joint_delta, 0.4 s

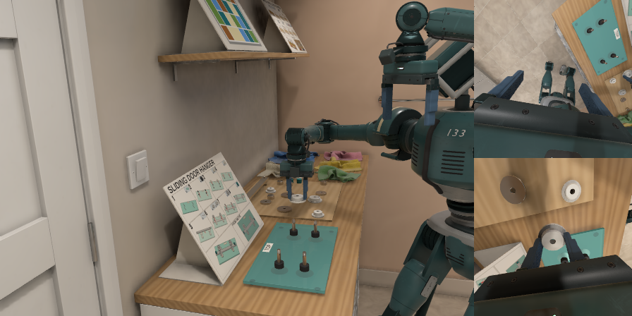R joints 64 77 -60 119 -92 96 -8, 372 -347 107, 0 1 -100, -75 67 0, 42. L joints 156 25 -123 83 -35 102 -134, 389 148 434, 0 0 -100, 0 -100 0, 110. Torso joints 383. Base. Camera 1085 823 570, -38 -90 -23, -92 40 -5

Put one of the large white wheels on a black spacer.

R569319461416467554585492 L501500500500501501500500 B500500500
